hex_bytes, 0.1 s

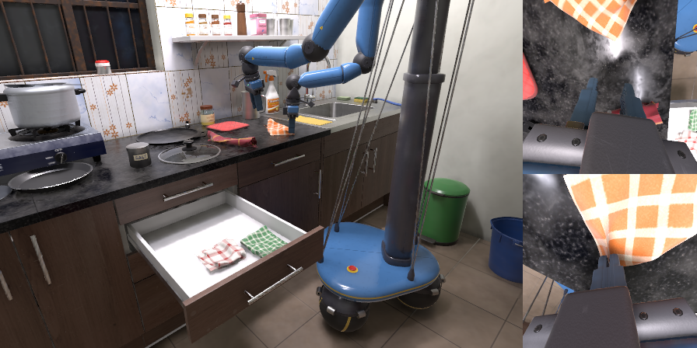R 133 363 1463, -5 100 2, 3 -1 100, 2. L -25 234 1408, 14 97 17, 41 10 -91, 34. Base. Camera 1182, -1 37 93, 100 4 0

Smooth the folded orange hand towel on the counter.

7F48127A680F8117E5FAD83283F81980B7FF7CEA4A800800800
